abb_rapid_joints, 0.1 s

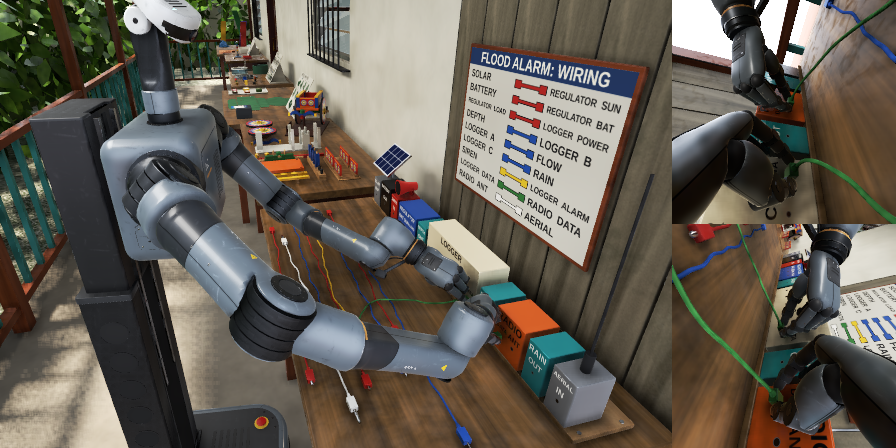R joints 48 63 -75 73 -8 25 31, 692 -232 881, 65 9 -75, 9 97 20, 5, tips 15 31 123, 25 60 125, 6 45 64, -14 43 56. L joints 37 10 -51 76 -1 -33 -2, 674 -100 881, 66 6 -75, -36 90 -25, 5, tips 15 -32 123, 25 -61 125, 6 -45 63, -14 -43 56. Torso joints 676. Base. Camera 287 -892 1499, 10 89 -45, 99 -12 -1
T_ROB_R: MoveAbsJ [47.7,62.6,-75.3,72.7,-7.6,24.7,31.5], vmax, fine, tool0;
T_ROB_R: g_MoveTo 5.1;
T_ROB_R: Set_thumb [14.6,30.5,123.5];
T_ROB_R: Set_index [24.6,59.6,124.8];
T_ROB_R: Set_middle [5.6,44.6,63.7];
T_ROB_R: Set_ring [-13.5,42.7,56.5];
T_ROB_L: MoveAbsJ [36.9,10.2,-51.3,75.7,-1.3,-33.5,-1.9], vmax, fine, tool0;
T_ROB_L: g_MoveTo 5.0;
T_ROB_L: Set_thumb [14.7,-31.9,122.8];
T_ROB_L: Set_index [24.8,-61.4,125.0];
T_ROB_L: Set_middle [5.6,-45.5,63.0];
T_ROB_L: Set_ring [-13.6,-43.3,56.2];
Set_torso [675.9];
Set_base [0.0,0.0,0.0];

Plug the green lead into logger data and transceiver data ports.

T_ROB_R: MoveAbsJ [48.0,64.8,-75.2,75.6,-8.1,24.1,32.6], vmax, fine, tool0;
T_ROB_R: g_MoveTo 9.5;
T_ROB_R: Set_thumb [15.6,26.5,123.5];
T_ROB_R: Set_index [25.6,64.6,124.8];
T_ROB_R: Set_middle [5.6,44.6,64.3];
T_ROB_R: Set_ring [-13.5,42.6,57.5];
T_ROB_L: MoveAbsJ [37.7,12.2,-52.9,79.0,-1.0,-35.8,0.2], vmax, fine, tool0;
T_ROB_L: g_MoveTo 9.9;
T_ROB_L: Set_thumb [14.7,-26.9,122.9];
T_ROB_L: Set_index [24.8,-64.4,123.9];
T_ROB_L: Set_middle [5.6,-45.5,64.0];
T_ROB_L: Set_ring [-13.6,-42.3,57.2];
